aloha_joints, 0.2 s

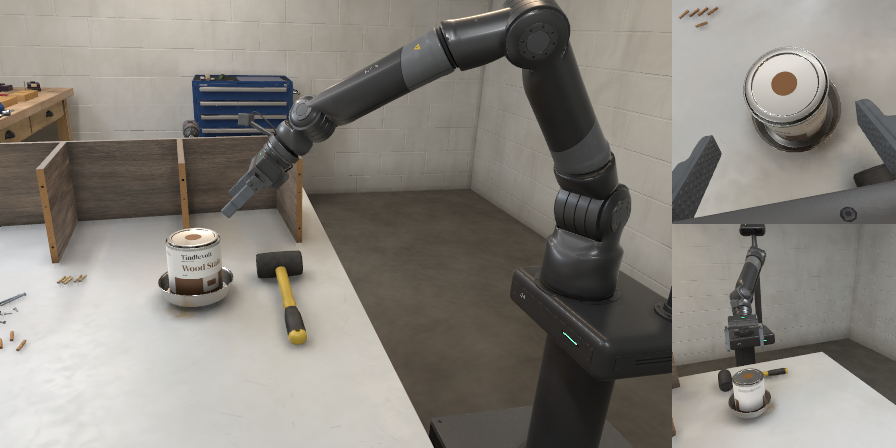R joints -23 32 -42 97 -118 -22 -50, 777 -94 211, 69 -9 -72, -13 -99 0, 110. Camera 786 919 535, -20 -92 -35, -98 20 3
[-0.403, 0.563, -0.729, 1.692, -2.055, -0.386, -0.872, 1.00]

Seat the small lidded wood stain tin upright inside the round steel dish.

[-0.459, 0.525, -0.794, 1.705, -2.119, -0.418, -0.812, 1.00]
